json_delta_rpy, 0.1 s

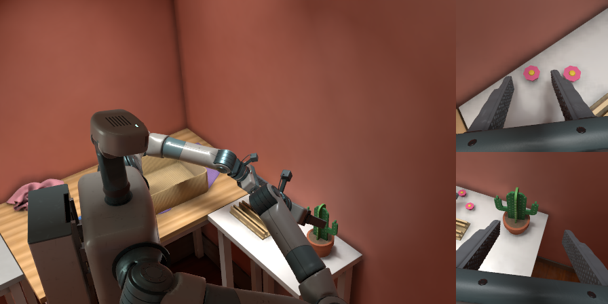R 582 52 276, 62 37 -69, 51 -86 0, 100. L 621 435 57, 69 -12 -72, -16 -99 0, 61. Base. Camera 51 -1132 1372, 21 81 -55, 96 -28 -6

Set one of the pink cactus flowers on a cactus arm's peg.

{"right": {"position": {"x": -0.2, "y": -0.5, "z": 0.7}}}
